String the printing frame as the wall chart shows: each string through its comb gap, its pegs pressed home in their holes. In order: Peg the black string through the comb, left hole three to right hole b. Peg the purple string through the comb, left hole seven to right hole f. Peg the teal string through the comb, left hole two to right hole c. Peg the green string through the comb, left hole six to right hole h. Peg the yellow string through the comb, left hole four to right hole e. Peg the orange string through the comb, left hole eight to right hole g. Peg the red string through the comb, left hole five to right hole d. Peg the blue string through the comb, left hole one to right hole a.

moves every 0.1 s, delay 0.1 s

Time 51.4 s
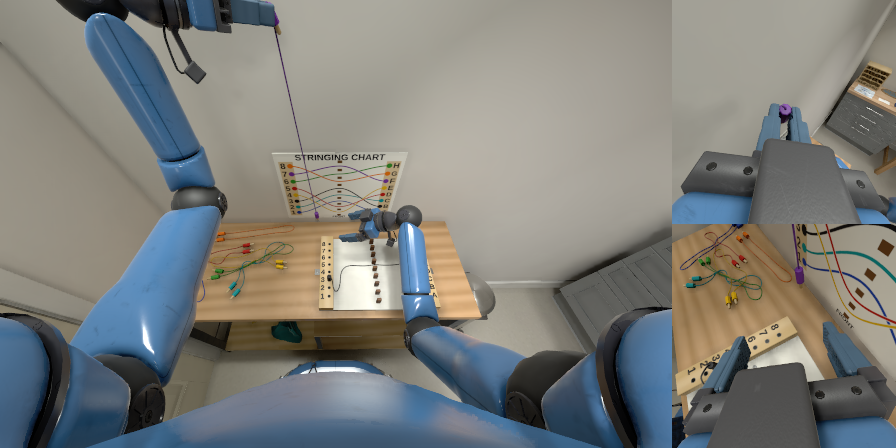C553 R509664370423558528534500594094e553650276 L472524382580520557558500418014e428589330

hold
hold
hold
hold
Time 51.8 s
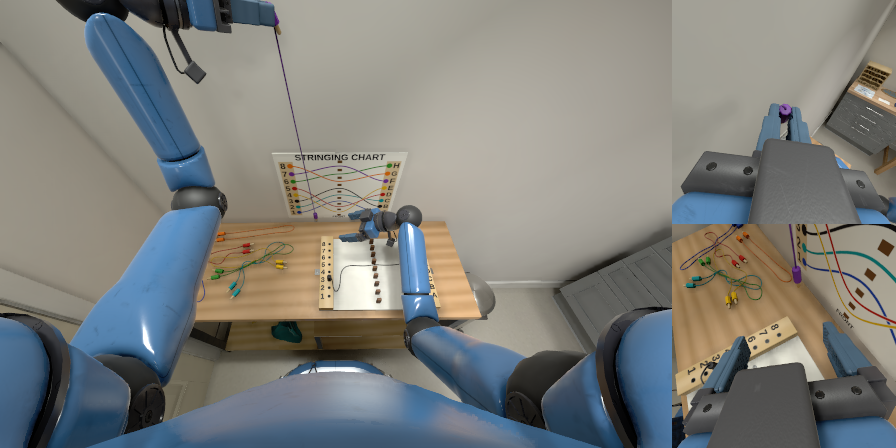C553 R509664370423558528534500594094e553650276 L472524382580520557558500418014e428589330

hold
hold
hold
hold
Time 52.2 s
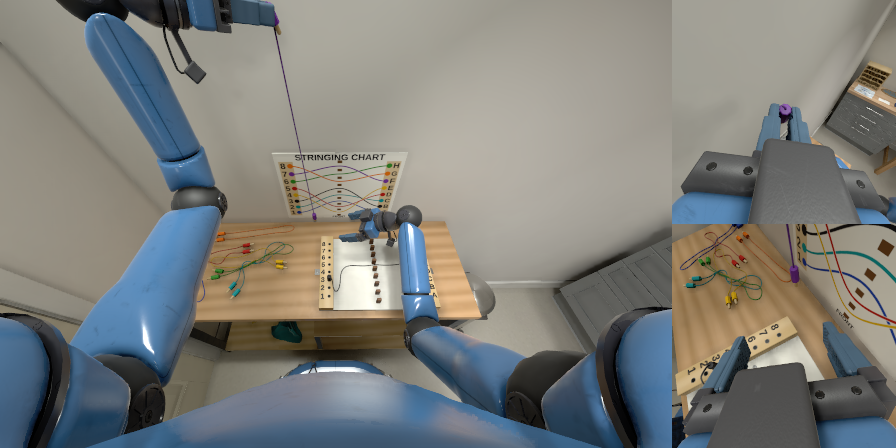C553 R509664370423558528534500594094e553650276 L472524382580520557558500418014e428589330

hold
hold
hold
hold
